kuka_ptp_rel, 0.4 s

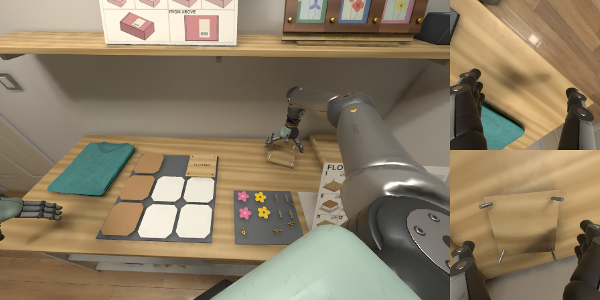R joints 91 52 -123 43 -67 24 42, 552 -621 71, -1 1 -100, 73 68 0, 126, tips 0 -93 133, 23 91 135, 0 91 135, -23 91 135. L joints 90 36 -116 38 -74 21 10, 646 471 98, -1 -1 -100, -9 100 -1, 126, tips 0 81 142, 23 -80 144, 0 -80 144, -23 -80 144. Torso joints 765. Base. Head -27 45. Camera 128 -39 695, 63 -33 -71, -46 -89 0

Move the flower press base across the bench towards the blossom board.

R: PTP_REL {A1 -5.91, A2 -3.09, A3 0.18, A4 -5.79, A5 3.95, A6 2.75, A7 0.03}
L: PTP_REL {A1 0.07, A2 0.22, A3 0.14, A4 0.37, A5 -0.01, A6 -0.21, A7 0.11}
